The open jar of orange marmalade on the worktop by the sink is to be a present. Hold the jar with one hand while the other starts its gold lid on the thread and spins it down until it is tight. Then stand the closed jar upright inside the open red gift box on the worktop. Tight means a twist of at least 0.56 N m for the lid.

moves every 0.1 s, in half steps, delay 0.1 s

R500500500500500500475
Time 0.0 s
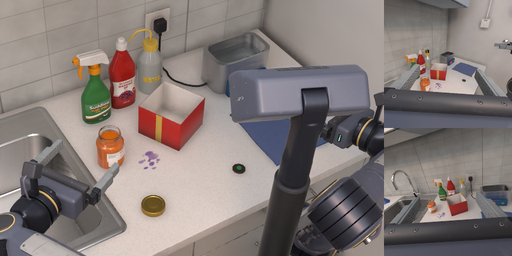C544 R574723506425507566566512574110e573695408 L467718454541507591591501459110e503693356

R496504501506498489500e507508486
R489512500516496470500
R478520500530492447500
R470528499542486427500
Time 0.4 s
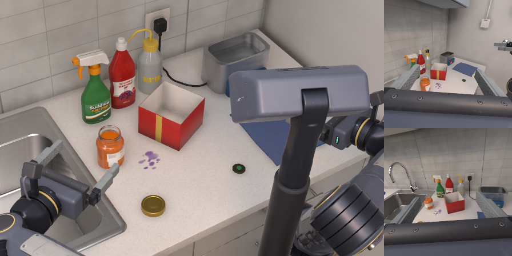C544 R573724506425512565565497576110e574696406 L467718454541507591591501459110e503693356

R465532499548480416500
R466534496551474411500e497522471
R466534496551466411500e489512483 L500510511
R465534499549460412500e477504496 L497526525498500501500
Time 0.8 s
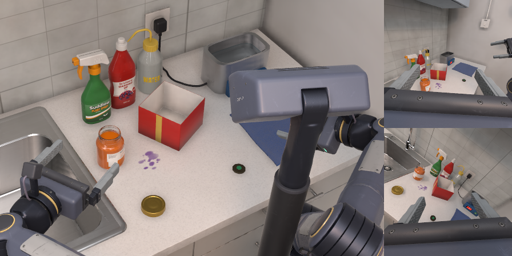C544 R566731506429535562533439572085e574701400 L467718454541507591591502459110e503693356

R465534499547454412500e481502501 L493548546496498501500
R465534499543448414500e487502501 L490568562496498501500
R466532496541442419500e501500502 L490580571494498502500
R468534496538436422500e532498500 L489584575494498500500
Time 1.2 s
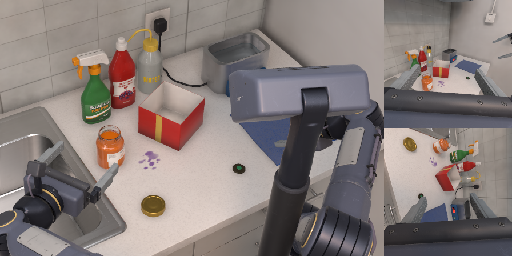C544 R558738505439558554465419547085e570702399 L465729464540509591591501459110e495690361

R468532496534430424500 L489584575494496500500
R468532496530426425500 L492586577494496502500
R465534494529422428500 L490588577494498502500
R465534494525420434500 L487586576494498502500
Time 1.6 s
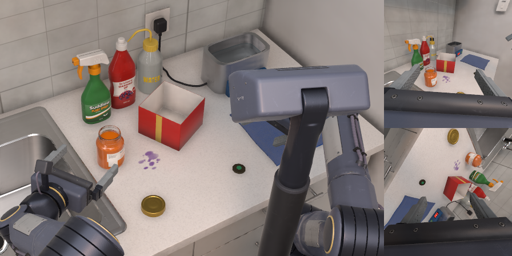C544 R551745504452577542415448497085e578700401 L463746480539513591592501461110e476687376

R465534494520416438500e545466553 L487584574494496502500
R463534493515410440500e540460568 L489586575494496502500
R461536494510408444500e536458585 L489584575494496502500
R457538494507404448500e535458603 L489586575494498502500
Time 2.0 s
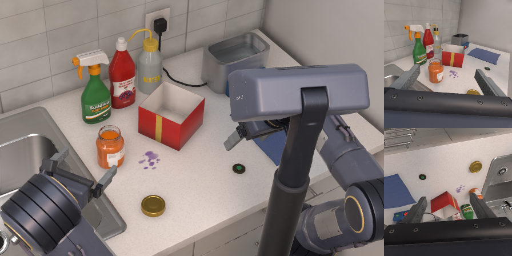C544 R544752503468590528421490440085e588694411 L460764495537517591593500462110e459690397

R454540493503404454500e527458621 L489582575494498502500
R451544491496406458500e515462634 L492580572494496502500
R453542491495418465500e511472640 L496570560494496502500
R461532494494442479500e510486621 L499548541
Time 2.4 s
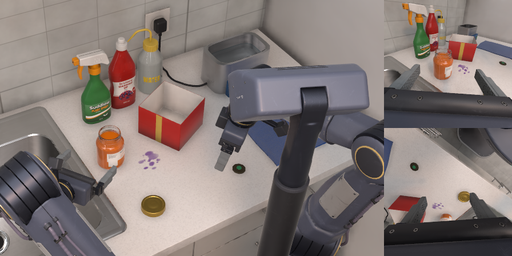C544 R534761502486598512477509403085e593685434 L458781511535521591593500464110e447700417

R469522493495460487500e506494595 L501526525
R474518493496468491500e486496562 L505520517498498501500
R474518495497470493500e458492525 L504522520
R473520496494470491500e431490495 L502524521498500501500
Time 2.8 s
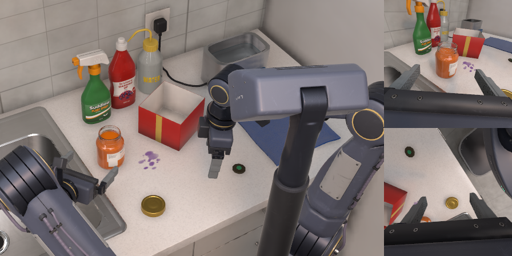C544 R527766501494600505510506401085e591683455 L459789517534523591594500465110e443706427

R457532494494468491500e389494471 L504526522498500501500
R431552493494468491500e353502471 L507526523
R412568494495476493500 L507520519
R403574496497488497500 L504510509
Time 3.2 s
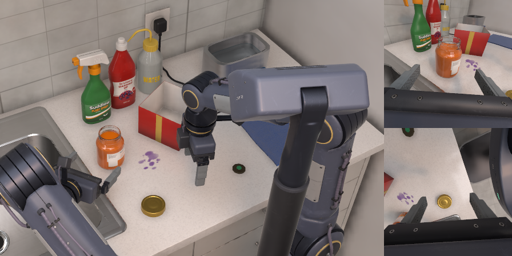C544 R513776500500600500531500405085e564683451 L459794522534524591594500465110e442710433

R410574495
R421572495
R443566497e412538496
R472552500e439530492
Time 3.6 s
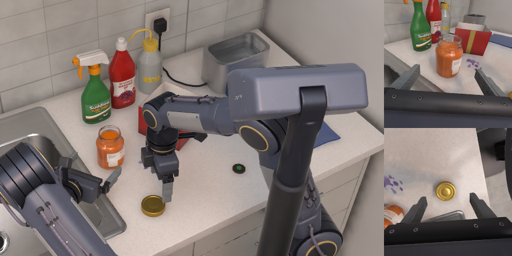C544 R498790500501600500532499405085e546688452 L460794522534524591594500465110e442711433

R494534500
R502514499 L502498499498500501500
hold
R502498499
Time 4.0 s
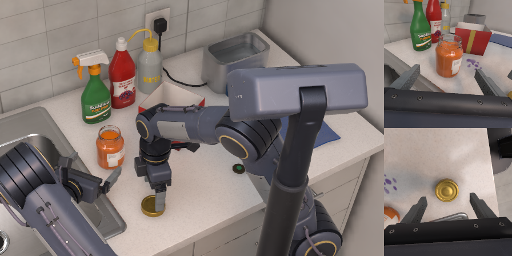C544 R496796500500600500532500405085e538692451 L460794522534525591594500465110e442710433

hold
hold
hold
R504496499 L506498498
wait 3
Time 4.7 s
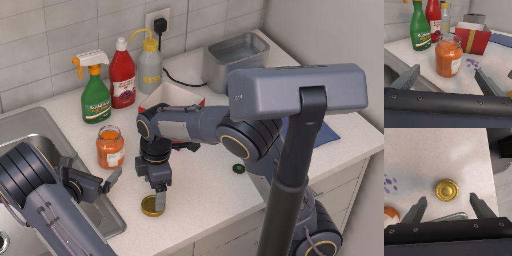C544 R496795500500600500532500405085e538692451 L460794522534525591594500465110e442710433

R501518502e480512497
R501538502e464522495
R501548502e459526499
R501546502e463524500
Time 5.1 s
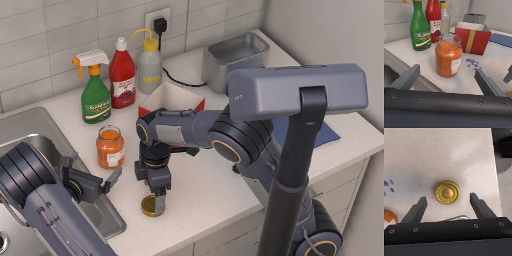C544 R496801500500600500532500405085e535694450 L460794522534525591594500465110e442710433

R503538501e467522498
R502528499500500500460e475518497
R502514499500500500460e487510499
R502506499500500500460e494506500
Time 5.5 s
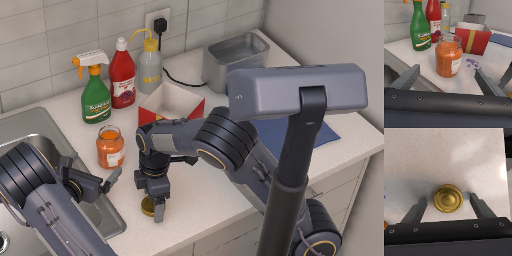C544 R496808500500600500532500405085e528698450 L460794522534525591594500465110e442710433

Re498502501
hold
R502498499500500500460
R502498499500500500460
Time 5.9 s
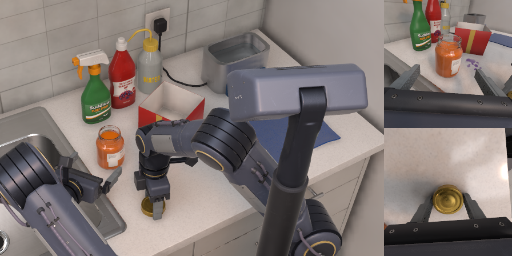C544 R496808500500600500532500405060e528699450 L460794522534525591594500465110e442710433

R502498499500500500490
R504500499501500502490
R504500499501500502490
hold
hold
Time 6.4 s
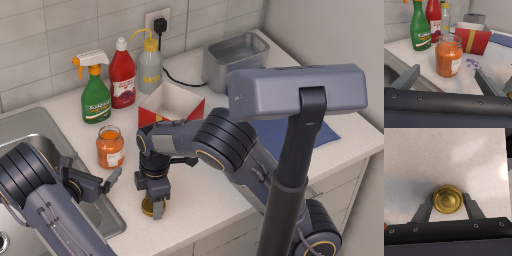C544 R496808500500600500532500405060e528699450 L460794522534525591594500465110e442710433

R502478499500498500500
R505452502503496501500
R517424506518484508500
R532404511534470514500
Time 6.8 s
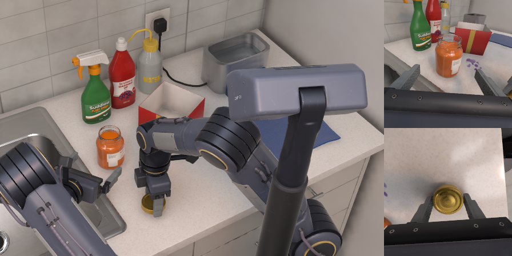C544 R496804500500600501533501406060e531697448 L460794522534525591594500465110e442710433

R544394513546456518500
R547394516552448516500
R545406514547440516500
R539420510536432514500
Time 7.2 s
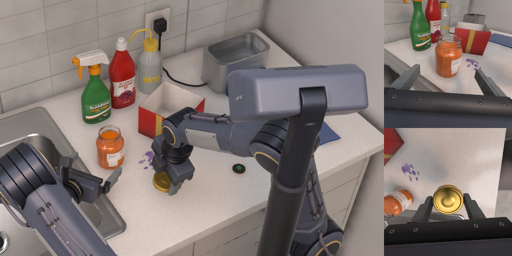C544 R503784503484595527556531423060e556687436 L460794522534525591594500465110e442710433

R530442505520426512500e653478564
R520466501508424510500
R510482498500424511500
R505494496494426513500
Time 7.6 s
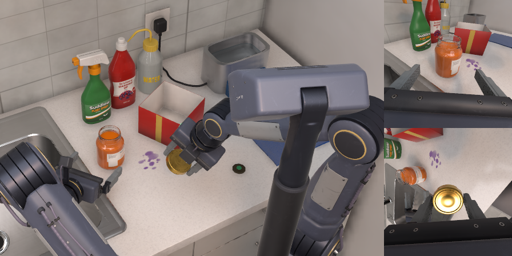C544 R509771504460588527581547465060e588682447 L460794522534525591594500465110e442710433

R499500496493426516500
R489500500496424517500
R472498516503426512500
R452498532509432505500
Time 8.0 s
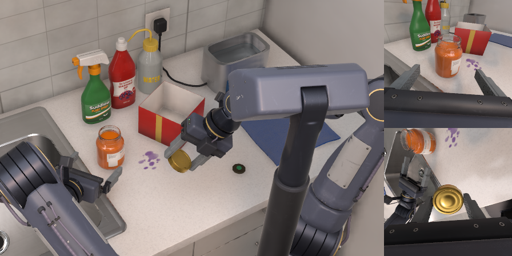C544 R509771504444583498583556508060e603687472 L460794522534525591594500465110e442710433

R435498548512446493500
R422498557517464478500e418562634
R413498563522476468500e379548602
R411496568522484463500
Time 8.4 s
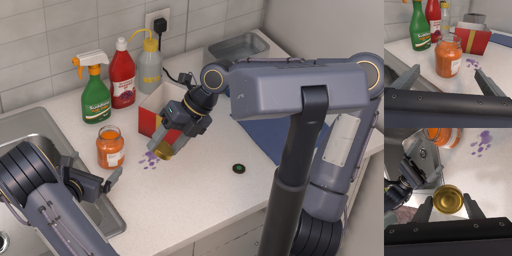C544 R496771513452586483575550544060e598701504 L460794522534525591594500465110e442710433

R410492571523484461500
R410492571522484459500
R416494566519486462500
R426498558516486465500
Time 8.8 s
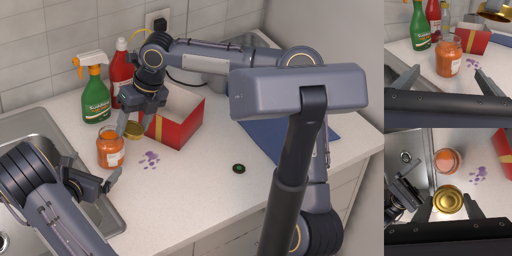C544 R476770530484598493578517560060e558713516 L460794522534525591594500465110e442710433

R445506546513490473500
R471518525507494486500
R489522511504498494500
hold
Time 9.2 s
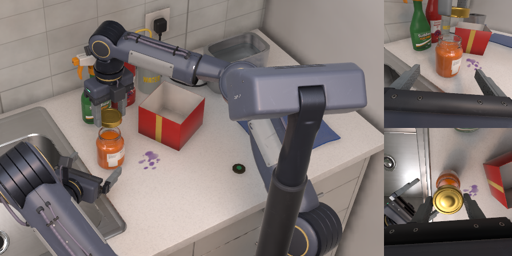C544 R466772537500600499575501566060e540720513 L460794522534525591594500465110e442710433

R502502499
hold
hold
R504512499 L506502515
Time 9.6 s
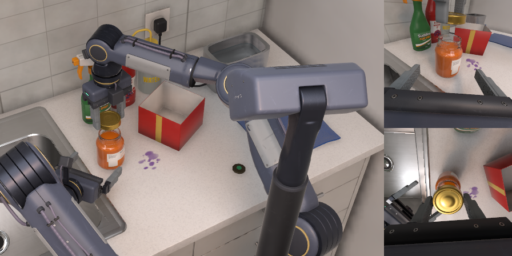C544 R465774538501600500575500566060e540721513 L460794522534525591594500465110e442710433

R504524499 L513506532502498499500
R504530499499500503500 L521512552
R504526499 L525514561502498499494
R504516499 L527514562500500500500
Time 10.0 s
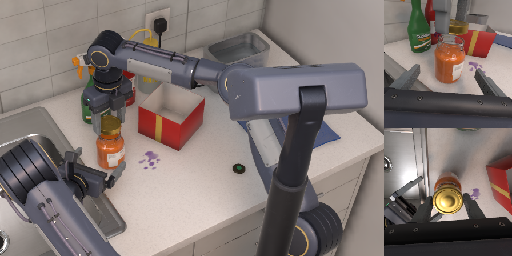C544 R466779538500600500575501566060e541721514 L462796530533524591594500466110e443713437

L523514553
L518510540
L510506524500500500460
L505500513500500500460
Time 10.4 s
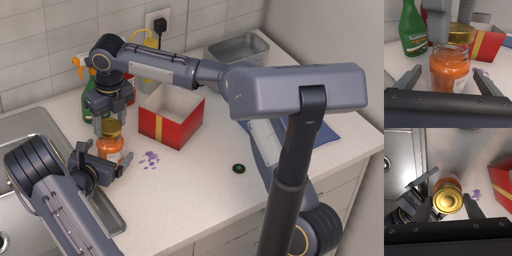C544 R466780538499600499575501566060e541722515 L467799541533524591594500466090e445718446

L504500505500500500460
R501498497 L503500501500500500460
L502500499500500500490
L502500499500500500490
L502500499500500500490
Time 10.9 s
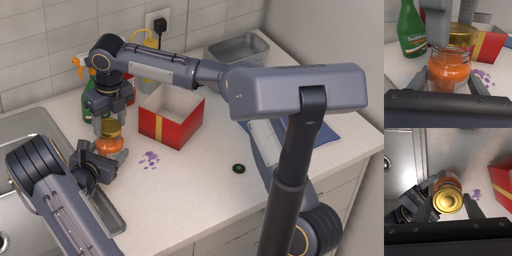C544 R466780538499600499575501566060e541722515 L467799541534524591594500466071e445719446

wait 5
R502500499502500499500
R502504499
R502508499
R502510499
R502512499
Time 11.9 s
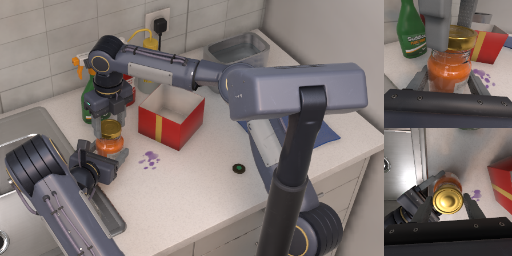C544 R466781538500600500575500566060e541722515 L467799541534524591594500466071e445719446

R502512499
R502512499
R502510499
R502510499
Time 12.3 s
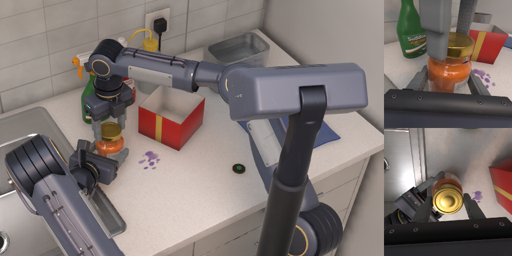C544 R466784538500600500575500566060e541723516 L467799541534524591594500465071e445719446

R504508499
R502498499 L502498499500500500500
hold
hold
hold
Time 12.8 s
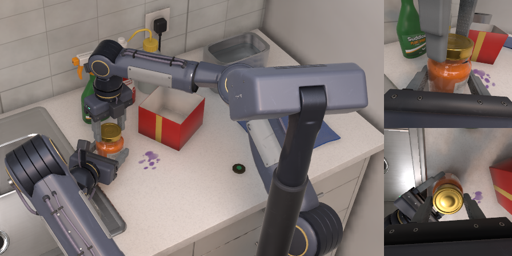C544 R466784538500600500575500566060e541723516 L467799541534524591594500466071e445719446

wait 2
R504500499500504500500
R504500499500526500500
R504502499500554500500
R503504497500578500500
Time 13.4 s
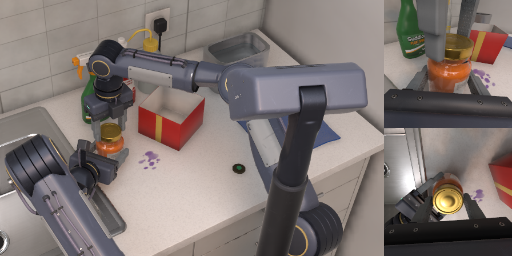C544 R466784538500600500582500557060e541723515 L467799541534524591594500465071e445719446

R501504497500592500500
R502502499500598500500
R502502499500600500500
R504502499500602500500
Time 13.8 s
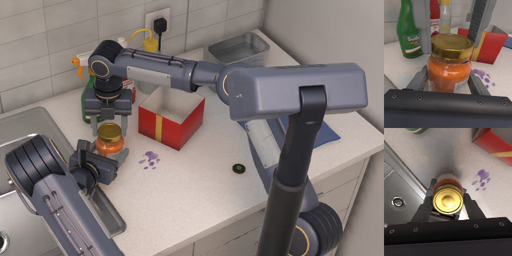C544 R466785538500600500600500497060e540720513 L467799541534524591594500465071e445719446

R504502499500600500500
R502502499500598500500
R501502497500600500500
R501504497500598500500
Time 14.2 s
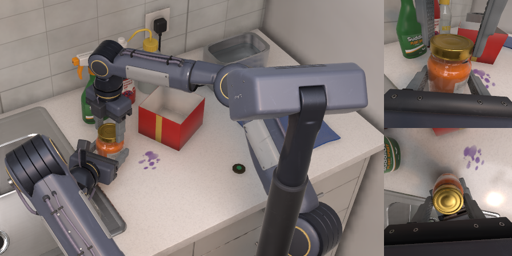C544 R466785538500600500568500427060e539718510 L467799541534524591594500465071e445719446

R504502499500600500500
R504502499500598500500
R504502499500600500500
R502502499500600500500
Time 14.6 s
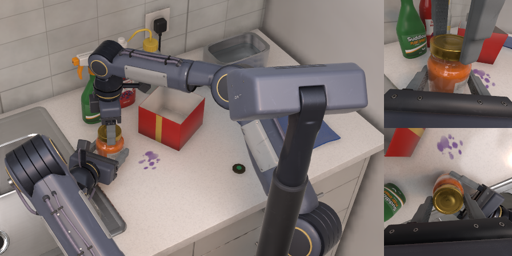C544 R466785538500600500514500401060e538716508 L467799541534524591594500465071e445719446

R502502499502600499500
R501502497502600499500
R504502499500598500500
R504502499500598500500
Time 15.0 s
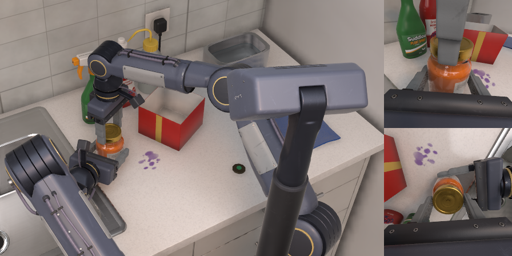C544 R466785538500600500446500416060e536714505 L467799541534524591594500465071e445719446

R504504499502598499500
R501504497502598499500
R502502499500596500500
R504502499500592500500
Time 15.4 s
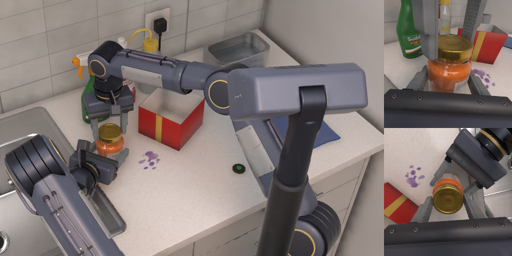C544 R466785538500600500405500469060e534713502 L467799541534524591594500465071e445719446

R504502499502582499500
R504504499502568499500
R502504499500554500500
R502504499500544500500
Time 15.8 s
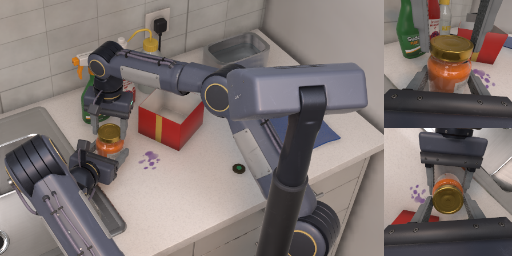C544 R466785538500600500403500522060e533712499 L467799541534524591594500465071e445719446

R504502499502536499500
R503502497502528499500
R502502499500526500500
R502504499500526500500
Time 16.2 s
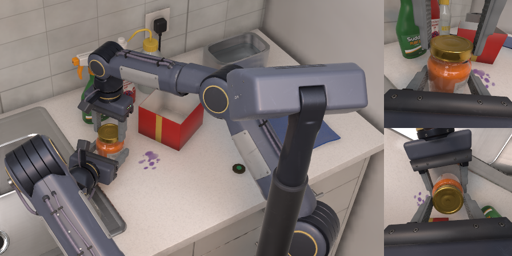C544 R466785538500600500412500547060e532711497 L467799541534524591594500465071e445719446

R502502499500526500500
R501502497500526500500
R502502499500522500500
R502504499500516500500
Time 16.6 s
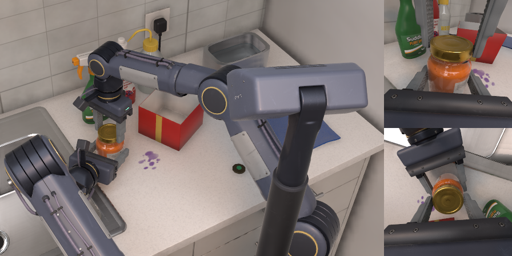C544 R466785538500600500419500559060e531711497 L467799541535524591593500464071e444719446

R502502499500512500500
R502502499500512500500
R502498499500498500500 L502498499500500500500
hold
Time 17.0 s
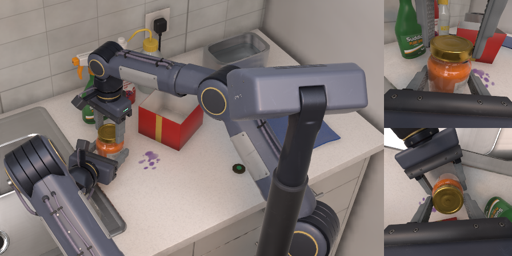C544 R466785538500600500422500563060e531711496 L467799541536524590593500463071e444719446

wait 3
L504498499500502500521
L502498495500502500539
L496494480
R504496499 L489486461
